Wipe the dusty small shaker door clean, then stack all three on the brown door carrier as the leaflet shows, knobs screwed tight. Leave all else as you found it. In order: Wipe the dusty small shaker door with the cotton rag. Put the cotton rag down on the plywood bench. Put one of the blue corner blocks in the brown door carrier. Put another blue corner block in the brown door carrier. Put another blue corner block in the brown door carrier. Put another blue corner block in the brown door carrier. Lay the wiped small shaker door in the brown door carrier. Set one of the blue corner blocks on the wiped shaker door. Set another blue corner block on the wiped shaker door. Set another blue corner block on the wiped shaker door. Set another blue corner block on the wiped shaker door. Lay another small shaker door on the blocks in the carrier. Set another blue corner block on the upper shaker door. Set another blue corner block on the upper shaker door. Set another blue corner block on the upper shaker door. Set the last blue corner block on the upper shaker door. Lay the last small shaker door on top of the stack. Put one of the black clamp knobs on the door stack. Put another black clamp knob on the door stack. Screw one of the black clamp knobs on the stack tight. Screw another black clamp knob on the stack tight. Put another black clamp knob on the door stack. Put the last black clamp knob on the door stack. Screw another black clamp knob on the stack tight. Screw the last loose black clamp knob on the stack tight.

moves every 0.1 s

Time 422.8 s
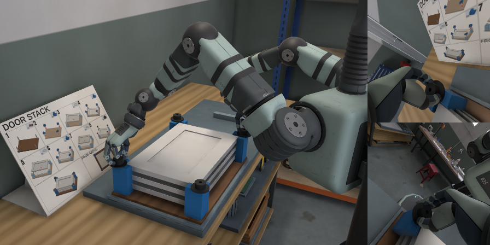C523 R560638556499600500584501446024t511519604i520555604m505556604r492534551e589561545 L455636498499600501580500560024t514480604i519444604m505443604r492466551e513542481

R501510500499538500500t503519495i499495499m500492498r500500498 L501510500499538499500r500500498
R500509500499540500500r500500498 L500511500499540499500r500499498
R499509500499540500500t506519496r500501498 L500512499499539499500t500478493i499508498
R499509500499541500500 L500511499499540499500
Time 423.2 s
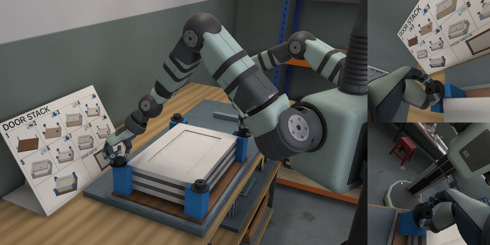C523 R560638556499600500550501413024t507519604i520554604m505557604r492534549e596557552 L455636498499600501599501516023t515479603i519444604m504443604r492466549e512536470

R499509500499541500500 L500511499499540498500t500480494m501508498r500499499
R499509501499541500500 L500511499500540498500
R498509501499540499500t509517497m500492499r500501499 L500511499500539499500
R498509502499541499500t510516497 L500511499499540499500
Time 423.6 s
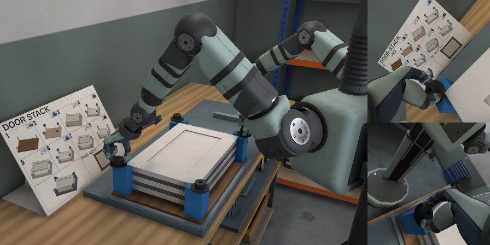C523 R560638555499600500487500401023t503520603i521553604m506558604r492535547e602549552 L455636498500600501588501453023t516479603i519444604m505443604r492464547e507534454

R498509502500541500500t510515498i498498500 L499511499499540499500t499481495i499507499m500507498r499499499
R498510503500540499500t511513498m499492499r500501500 L499511500499538499500
R498510504500527499500t511512498i499499500m499493499 L499511500499525499500
Rt511511499 L499511500499510499500t498482495i500507498
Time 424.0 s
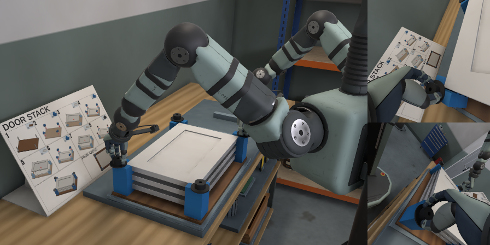C523 R561638554498600500442499419023t502520603i520552604m507558604r492536547e607541550 L455636498500600501555501416023t518479604i519443605m505443604r491464547e503538445

Rt511510499i500501500m498494499 Li500507498
L499511501499501499500t497483495i500506498m500506498
hold
R497509505t509508499i499500500m498494499 Lt497486497i499505499m500505499
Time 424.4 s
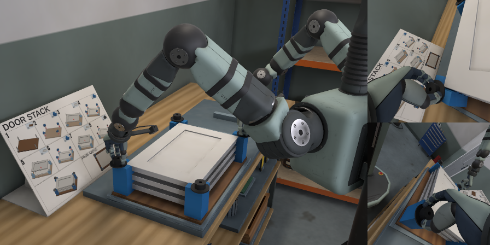C523 R561638555498600500441499420023t502521603i520553604m508559604r492536547e607541549 L455636498500600501553501415023t518479603i520443604m504443604r491464547e502538444

R497502505t503503500i500499500m499498500 L499504500t499495499i500502500m500502500
R497495505500500499500t500499500i501500500m500500501 L499497500499498500500t500501500i500500501m501500500
R497494504501483499500i500500499m500499500 L499496501499479500500i500499500m500499500
R499495502501462500500i499499499m500499499 L501497500500458500500t499500500m500499500
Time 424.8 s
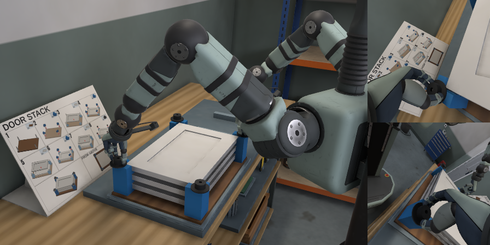C523 R559636555500600500456500410027t502520603i521557604m508561605r492536547e607541549 L454636498502600500570499429028t519483604i520442605m505442604r491464547e505536446

R501498501500450500500t499498500i498498499m500500499 L502497500500447501500t499499500m500498500
R503499501500448500500t499497500i499500500m500503500 L502498501500445501500t500500499i500497500m500497500
R502500501500447500500t502494500i500504500m500505500r500499502 L502499501500444502500t501501500i500496500m500496500
R501500500501447499500t506495501i500506500m499505500r500498505 L501499500499444502500t501501500i500497500
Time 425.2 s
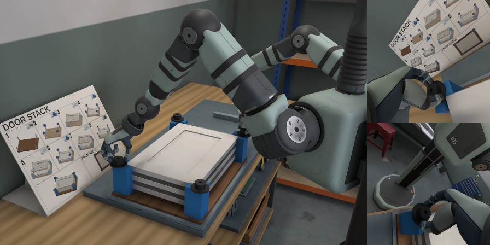C523 R560636556499600499522499402032t502517603i520559604m508563605r492536547e600553553 L455635498501600501600499491031t518483604i520440605m505439604r491464547e512533465

R501501499501447499500t508497502i499507501m498503501r500498506 L501499499499444501500
R501500498500451499500t509502501i499501501m498499501r500499506 L501499499500447501500t494500501i500500501m501499501r501503509
R501500497500468499500t506506501i500497501m498496501 L503500499500464501500t494496501i500503501m501503501
R501502498500488500500t503506500m499495500 L503502499i500504500
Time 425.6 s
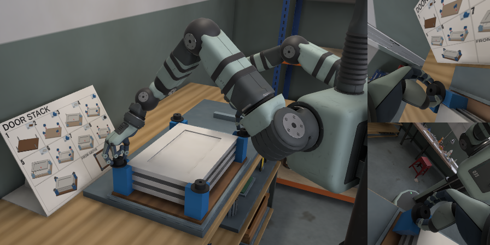C523 R559636556500600499579499438033t512517605i520562606m505563606r492534555e592561549 L455636498500600501580500560031t514483605i520440606m505439605r492467554e515540480

Rt501505500i500495500m500495500r500500501 L503501498t498495500i500505500m500504500
Rt500503500i500496500m500494500 L502499498500500500500t499496499i500502500m500501500
Rt501506499i500497499m500498499 Lt500490498i500504499m500502499r500499498
Rt501514496i499494498m500495497r500500498 L501500499t501484496i499507498m500505498r500500497
Rt502518495i499493498m499494497 Lt501484496
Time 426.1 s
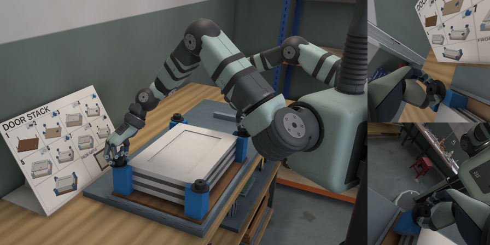C523 R559637556500600499579499439026t513520604i520558605m505559605r492534555e591561549 L455636498500600501580500560026t513481605i520443605m505442605r492466554e515540481

Rr500500497 Lt501483495m500505498r500500498
R502503498t501518495i499491498m500492498 L501501499t502484496r500500498
R502510498t502519495m500491498r500500498 L501507499t502485496r500500498
R502514498500507500500t502525492i499488497m500489497r500500498 L501511499500508500500t502479493i499510497m499507497r500500498
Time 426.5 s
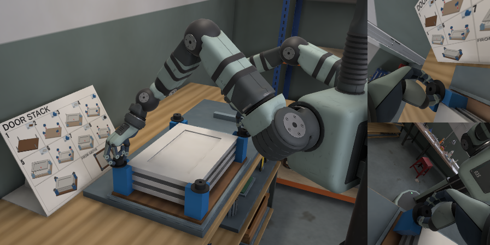C523 R559637556500600499579500438024t513521604i520557605m505558604r492534552e591562548 L455636498499600501580500560025t513480604i520443605m505442604r492466551e514541481

R501512498500524500500t502526491r500500498 L501513499499524499500t503477493m499508498r500500498
R500511499499537500500t503525491r500500498 L500512499499537499500t501475492i498511497m500509497r500500498
R499510499498542500500t505524492i498492498m500491497r500500498 L500512499499542499500t500474491i498512497m500510497r500499498
R498510498499544500500t508523494i498495499m499492498r500500498 L500512500499544498500
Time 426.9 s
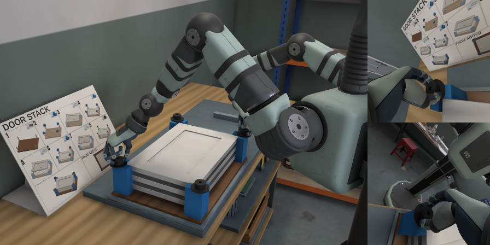C523 R560638556499600500551501414023t505520603i520553604m506558604r492534550e596559552 L455636498499600501596501526024t517479604i519442605m504443604r492466549e513536473

R497509498499544500500t510521495m499492498r500501498 L500512500499544498500
R496508499499544500500t512519496i499499500m498493499 L500512500500543498500t498476492m501509497r500499499
R495508500499544500500t514516497i499500500m499494499 L501512501500543498500
R495508501500536500500t515514499i499502501m499495500r500501499 L501512501499536499500t494479493i500511497m501506497
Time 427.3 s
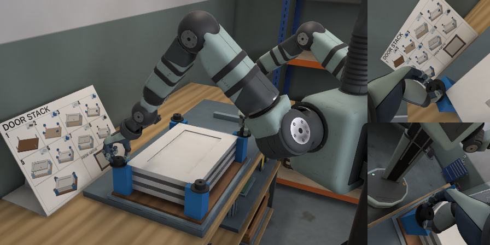C523 R561638555499600499483499401020t499522602i520550603m506559603r492535548e601549551 L455636497499600501591501458021t522477603i518442605m504444604r492465547e508534456

R494508501501520500500t514512499 L501512500499520499500t493482494i500510497m501506497r500499499
Lt492485495i500509498m501506498
R493508503500503499500m498495500 Lt492486496i500508498m501506498
Ri500502501
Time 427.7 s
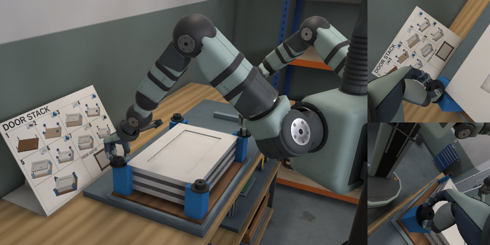C523 R561638555499600500468499405021t500521602i520551603m508559603r492536547e603546550 L455636498499600502582502443020t523475603i519443605m504442604r492464547e507534452

hold
L497501501499500499500t496492498i500505499m501503499
L499498500499501499500t500499500i500501500m500501500
L500497500499493499500t500501500i499500500m500499500
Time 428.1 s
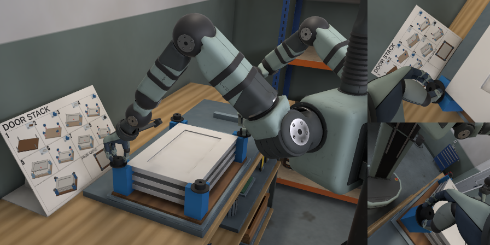C523 R561638555500600499468499405021t500522602i520551603m508560604r492536547e603546550 L455636498500600501582501443021t524476603i520442605m504442604r492464547e507534452

Rt513514498m497493499 L500498499499477499500i499499500
R495509502i499500500 L500499500499464500500t499501500i499500500
Rt510516497i498498500 L500500500499459501500i500500499m500499500
Rm499492498 L499500501500458501500t500504500i500497500m500496500
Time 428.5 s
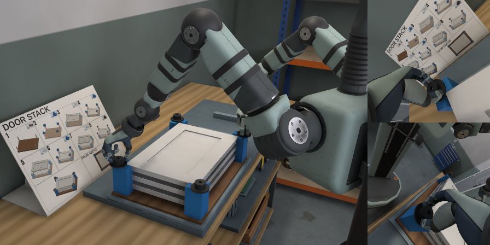C523 R560638555499600500467500405023t504521603i521553604m506560604r492536547e603546550 L455635497500600500599500486026t523478603i519439605m504440604r492464547e513533465

Rt510517496i498497499 L499500500500457501500t495508500i500495500m500494500r500501504
L499500500500457500500t491508501i500494501m501496501r500503505
L499501501500458500500t492505501i500498500m501499501r500502506
Rt510517496i498496499m499491498 L499501501500466500500t493497501i501504500m501503501r500501506
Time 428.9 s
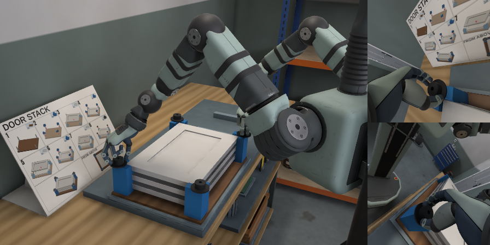C523 R560638556499600500467500406023t504522603i521554604m506560604r492536547e603546550 L455635497500600501588500547039t516486604i519434605m505435605r492466551e515538479

Rt510518495 L500502500500482500500t497494500m501505500
Rt510519495i498495499m499490498 L500503499i500504500m500505500
Lt500495500i500505500m500505500
Lt500499500i500502500m500502500
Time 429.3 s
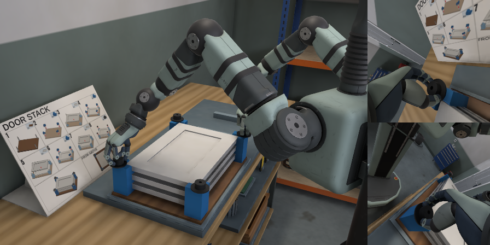C523 R560638556499600500467500406023t504522603i521554604m506560604r492536547e603546550 L456636497500600501580500561029t513481604i520439605m505440605r492466555e515541482

Lt500491498i499504499m500504498r500500499
Lt501480494i499508498m500508497r500500497
Lt502476492i499511497m500510496
Lt502479493i499510498m500509497
Rt510518495 L498501501t501484496i499508498m500507498r500500498
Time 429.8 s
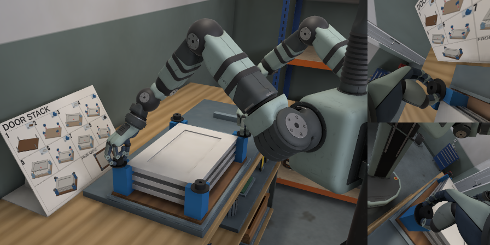C523 R560638556499600500467500406023t504522603i521554604m506560604r492536547e603546550 L456636497500600501580500560024t513478604i520441605m506443605r492466553e515541482

L497502501t501487497i499507499m499506499r500500498
Lr500500498
Lt502486496r500500498
Lm500505498r500500498
Lt502488497i500505499m500503499r500500498
L498505501t502490498i500504499r500499498
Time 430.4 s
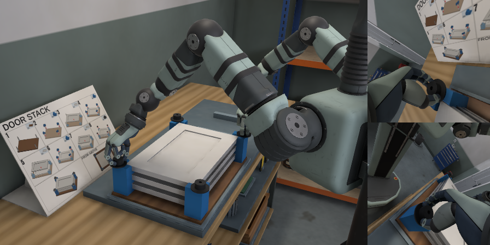C523 R560638556499600500467499406023t504522603i521554604m506560604r492536547e603546550 L456636497500600501580500560025t512480604i520441605m505443605r492466549e515541482

L498510501t502489498
L498513501500508500500t502484496i499506498m500505498
L498513501499525499500t502479494i499509498m500508497r500499499
L498512500499538499500t502477493i499510498m500509497
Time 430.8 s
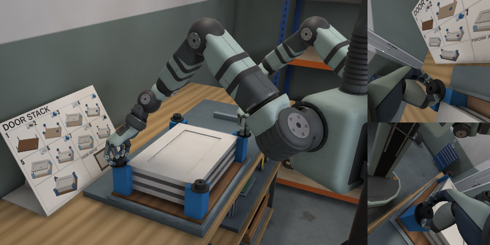C523 R560638556498600500467499406023t504522603i521554604m506560604r492536547e602546550 L455636497499600501588500547024t514479604i520441605m504443605r492465548e515539480

L498512500500542499500t501475491i499512497m501511496
L499512500500543499500t499474491
R497509501 L499512501499544499500t497475491
L500512502499544499500
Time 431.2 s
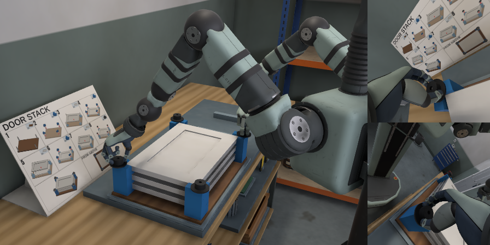C523 R560638555498600500467499406023t503522603i521553604m506560604r492536547e603546550 L455636497499600501599501488022t523478603i520442605m504444604r492464547e512534466

L501512501499544499500t493478493i499510498m500509497
L501511500499536499500
Rt510517496i498496499m499491498 L501511499499520499500t490483495i499507498m500507497
Lt490487496i500505499m501506498
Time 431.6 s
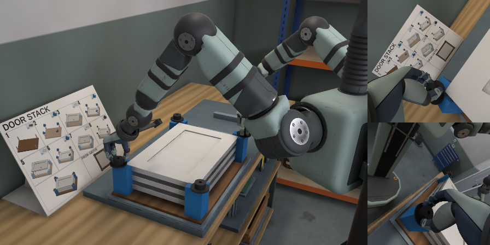C523 R560638555499600500467499406023t503522603i521553604m506560604r492536547e603546550 L455636498499600502583502444016t526474602i519445604m504445604r492464547e507534454

Lt489489497i500503499m501505498
Lt489491498i500503500m501504499
R498505501t506510499i499498500m500495500 L500508498t492493499i500502500m501503499
R498498501t501501500i500499500m500499500 L500501498t491501501i500496501m501497500r500501503
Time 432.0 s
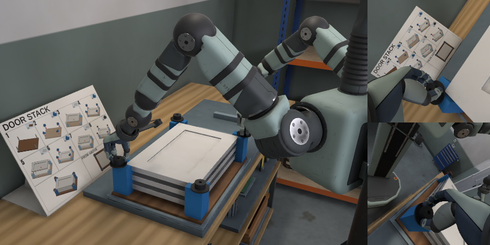C523 R560638555499600500467499406023t503521603i521554604m506560604r492536547e603546550 L455636498500600502582501443017t526474603i519445604m504444604r492464547e507534454

R498493501t500499500i500501500m500501500 L500496497t490512502i501489501m501490501r500501504
R498491501 L500494497t490515502i501487501m501488501r500503506
R499488500t500499499i499499499m500500499 L500490496t491515501r500501506
R501486499t500498500i499498499m500501500 L502486498t491509499
